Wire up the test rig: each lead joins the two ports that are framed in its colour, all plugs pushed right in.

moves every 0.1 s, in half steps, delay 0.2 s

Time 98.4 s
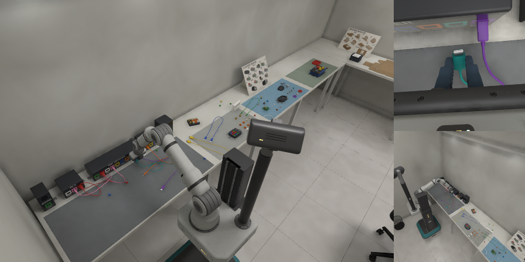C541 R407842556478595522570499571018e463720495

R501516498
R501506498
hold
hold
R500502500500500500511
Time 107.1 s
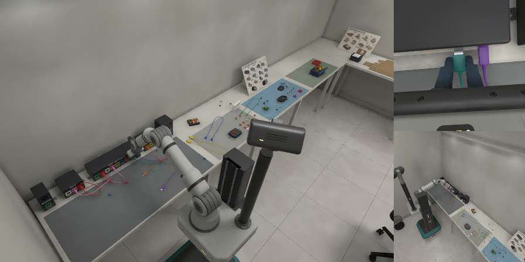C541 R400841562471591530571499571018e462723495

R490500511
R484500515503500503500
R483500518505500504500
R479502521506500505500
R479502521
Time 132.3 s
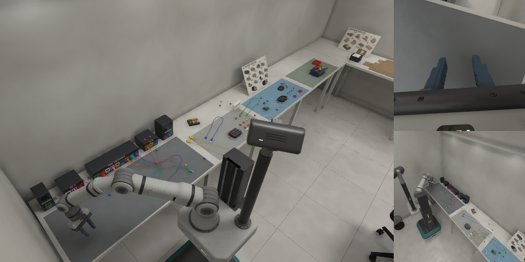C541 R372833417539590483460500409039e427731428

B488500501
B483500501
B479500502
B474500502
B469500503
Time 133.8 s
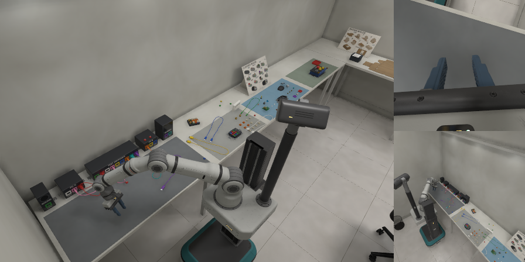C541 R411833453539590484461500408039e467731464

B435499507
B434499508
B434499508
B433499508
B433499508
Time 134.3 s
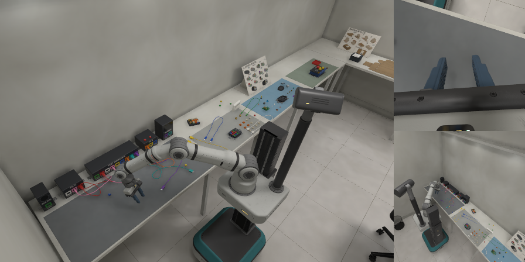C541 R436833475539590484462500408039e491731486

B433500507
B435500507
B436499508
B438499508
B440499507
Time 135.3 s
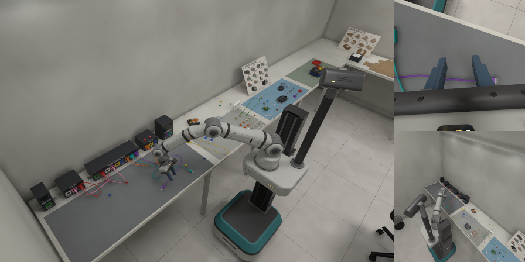C541 R481833516540591485464500407039e536731529

B459500505
B463500505
B468500506
B473500505
B477500505
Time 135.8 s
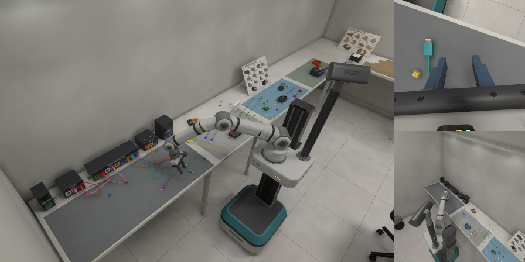C541 R496833530540591485464500407039e551731543

B481500505
B487500505
B492500505
hold
hold
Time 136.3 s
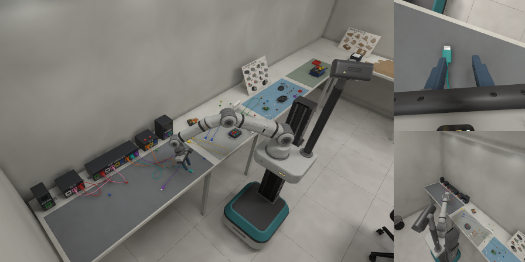C541 R502833536540591485465500407039e557730549

hold
R507516508500504500497 B500500500
R515534516500506500493
R522552523500510500500
R524560524499512502500
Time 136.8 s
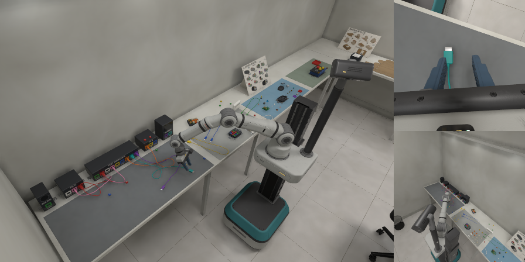C541 R503835537540590485463500407037e557731549

R519558520499510502500
R510548511
R505532504500502500500
R500518500
hold
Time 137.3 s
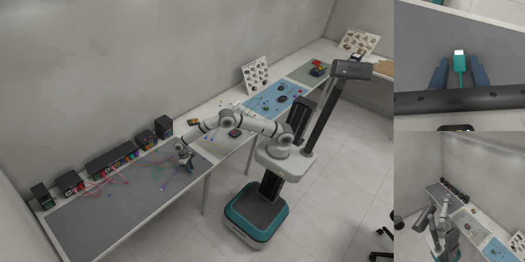C541 R507849541538591481457500410032e555736553

hold
R502506501500500500468
hold
hold
R499506497
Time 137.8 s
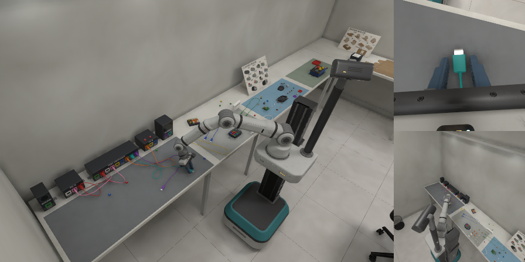C541 R507849542538591482456500410027e555736553

hold
hold
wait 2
R499482497500506500500
R498454499500516500500
R495424502500534500500
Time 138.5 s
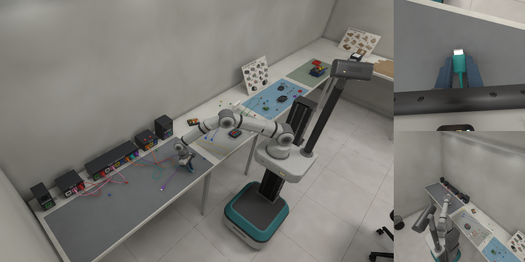C541 R507849542538591481456500410019e555736553

R493410506500550500500
R490406507500560500500
R488410508498564499500
R487416509498566499500
R487422514500568500500
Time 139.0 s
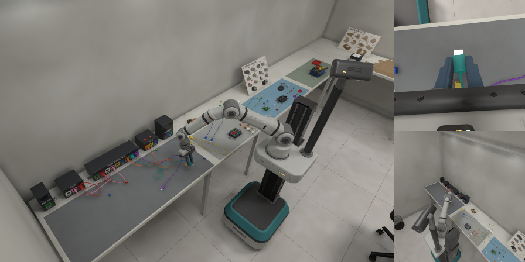C541 R505829542528591469425500434019e561721557

R484434521500568500500
R480446528500566500500
R476460537500566500500
R474470543500566500500
R471478548500566500500
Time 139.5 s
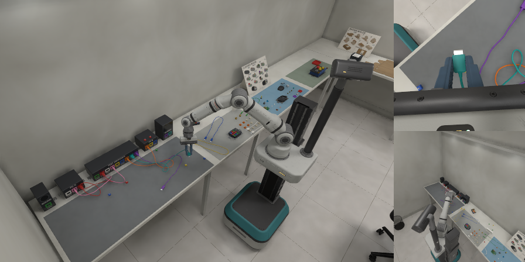C541 R501812547505591458401500488019e571704563

R470486555500568500500
R469494558500568500500
R468500565499566502500
R467506566499566502500
R467512571502568501500
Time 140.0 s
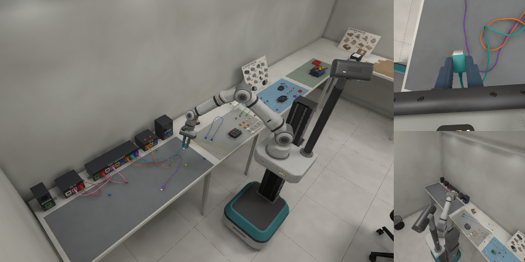C541 R493808561480591462412500547019e576698569

R466516573502568501500
R465520576500566500500
R465522581500566500500
R467526582500568500500
R467528582502568501500
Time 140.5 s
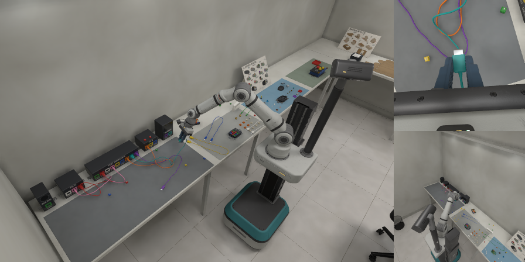C541 R484812580462590480454501589019e576700573

R467528582502568501500
R469528582500568500500
R471528581500568500500
R470532583500568500500
R469534582499568502500
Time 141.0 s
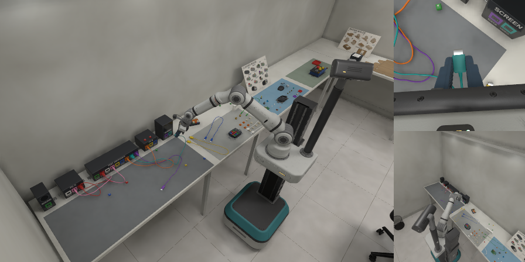C541 R476819601458591505513500599019e572708578

R472542580500564500500
R475548572502558501500
R480556557502544501500
R483558541500530500500
R489554524500516500500
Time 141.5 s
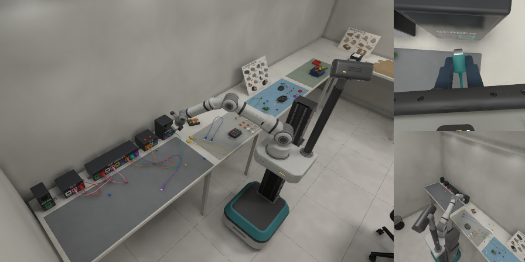C541 R468831623468591527565500576019e562729583

R492546512
R497528503
hold
R500500500
hold
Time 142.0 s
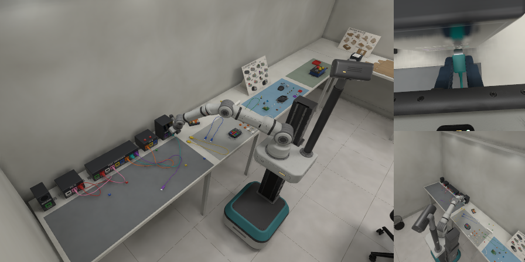C541 R466841626470591530570500571019e560740584

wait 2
R503500497
R504502495500502500500
R501502498
R496502505
R494500508
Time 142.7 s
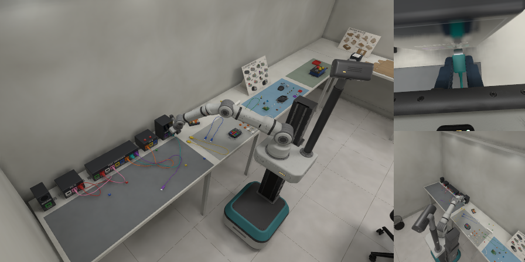C541 R467841626470591530571500571019e560739584

R495500506
R493498506
R492500507
R492500507501500503500
hold
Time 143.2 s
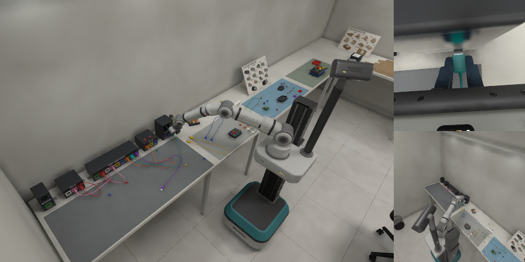C541 R465841627471591530571500571019e559742585

hold
R491500509
R487500514503500503500
R483502518505500504500
R480502519504500506500
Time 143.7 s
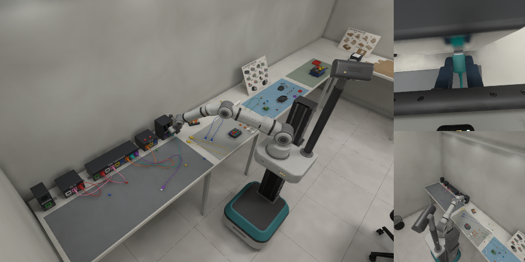C541 R465841627470591530571500571019e559743585

R480502519504500506500
R487502514
R492500507501500503500
R497500503500500500500
R499498502
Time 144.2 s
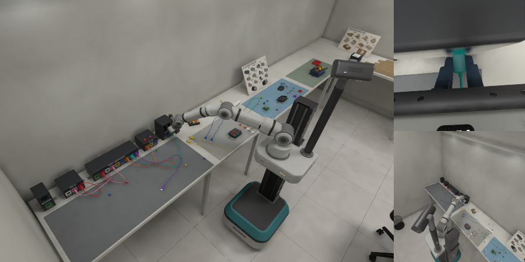C541 R464841628469590530571500571019e559744585

hold
hold
R500498500
R501498498500500500510
hold
hold
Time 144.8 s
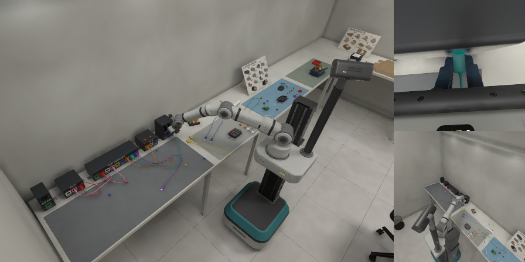C541 R464841628470590530571500571019e559743585

R503500499
R503496499
R504478495
R508458488500498500500
R507448466500488500500
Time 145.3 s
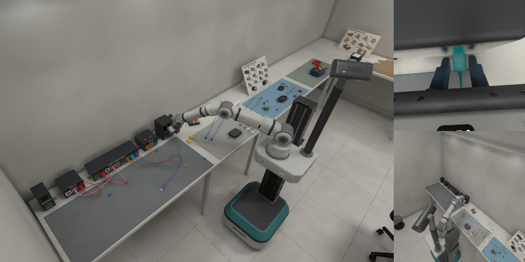C541 R464840628470590530571500571029e559741585

R504448440500478500500
R498464413498466499500
R496482399498456499500
R494498389500450500500
R493502387500450500503
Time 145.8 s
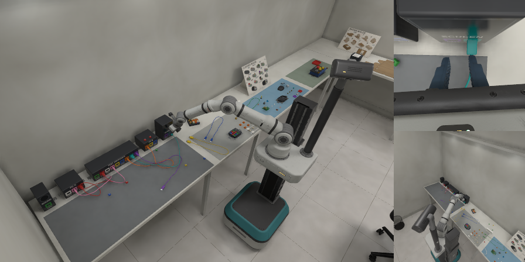C541 R465829614465591524557501582029e562726578

R492504384501450498500
R492504384501448498500
R494504385500448500500
R494504385500448500500
R494504385500448500500
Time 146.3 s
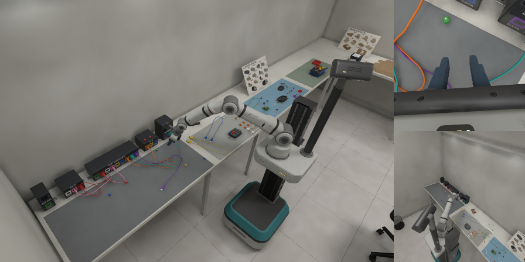C541 R464830587459591508519500598032e562722570

R494504385498448499500
R496504386498448499500
R496504384500448500503
R496504384500448500500
R496504386500450500500
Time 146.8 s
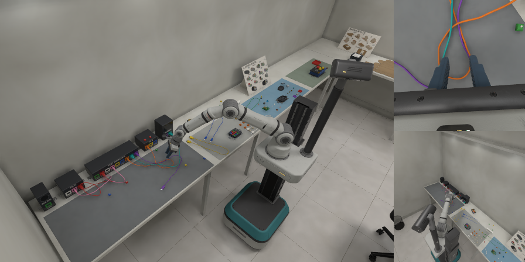C541 R462831554460591487469500595032e560723558

R497504386500450500500
R499502387500448500500
R499502392500450500500
R499504398498454499500
R498504418498464499500
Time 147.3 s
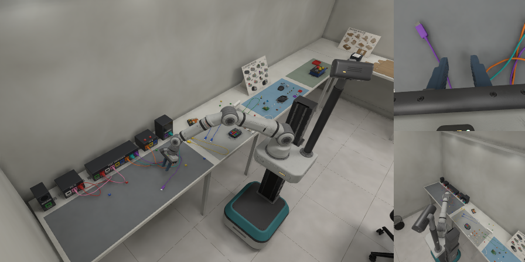C541 R462832524470591471430500571035e557730546

R500502443500474500500
R500500471499486502500
hold
hold
hold
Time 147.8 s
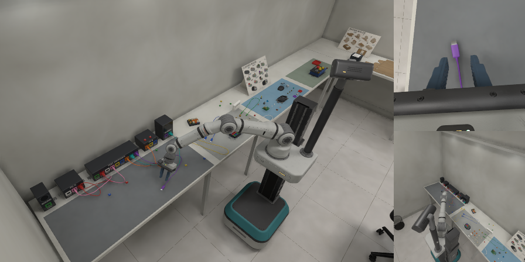C541 R461833509478591464415500552035e556737541

hold
R499514493500496500500
R498532486500492500494
R497552479501490498500
R497560477500488500500
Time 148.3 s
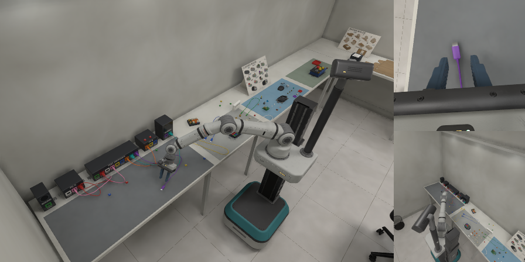C541 R461835508479591463414500550035e555738541

R499558482500490500500
R500546491
R499528497
R501516498
hold
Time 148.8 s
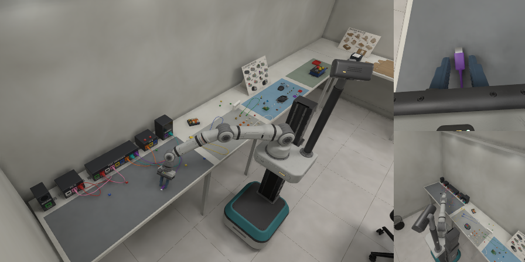C541 R461849504482591462410500544029e553753539

R500502500
hold
R500500500500500500471
hold
hold
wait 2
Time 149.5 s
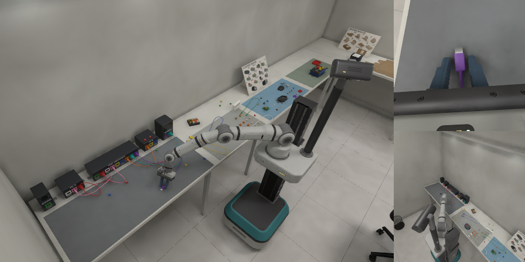C541 R461849503482591462410500544019e553754539

hold
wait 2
R496480509500504500500
R490460522500510500500
R477446545500524500500
R469450567500538500500
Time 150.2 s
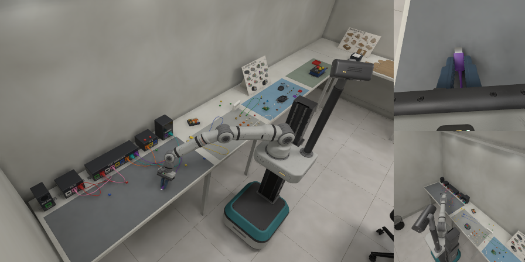C541 R460848504481591462411500545015e553753539

R459454584500546500500
R455456594500552500500
R455460598502554501500
R454462600502554501500
R456462601502556501500
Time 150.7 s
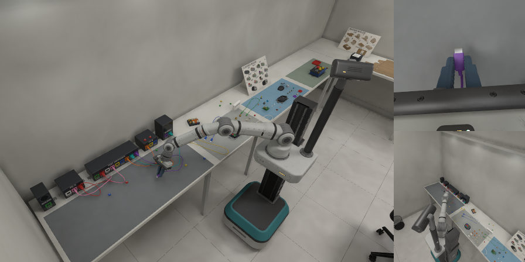C541 R451835524469591472434501575015e554743548

R459464602500558500500
R466464603499560502500
R475466607501562503500
R486470606502562501500
R496476604500564500500
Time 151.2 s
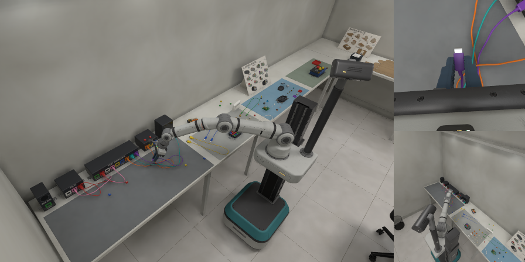C541 R440825550459591491479500598015e553745556

R511484600500564500500
R526488596500564500500
R544494595500562500500
R556502594500562500500
R559508596500556500500
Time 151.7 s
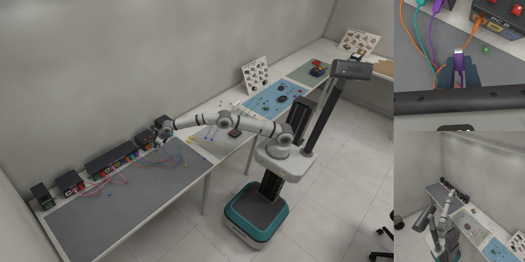C541 R443821576460591515535500594015e555739562

R557510597501546498500
R553514599501532498500
R545520598500518500500
R538532590500508500500
R528542577
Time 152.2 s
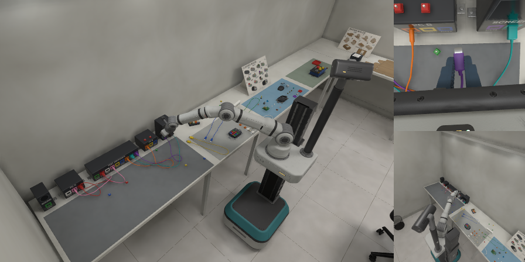C541 R457823602470591530569499572015e558732572

R516554556
R506558536
R498554519
R496544509
R497526503
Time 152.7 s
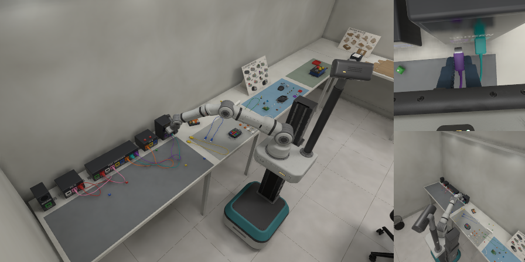C541 R462834617471591530570499571015e558738579

hold
hold
hold
hold
R500502500
R498504499
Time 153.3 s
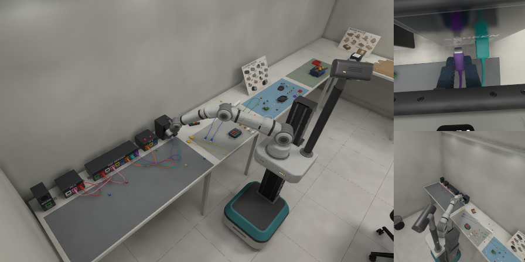C541 R461840618471591530570499571015e557743580

hold
R497500503
R496498505
R495500506
R493500506
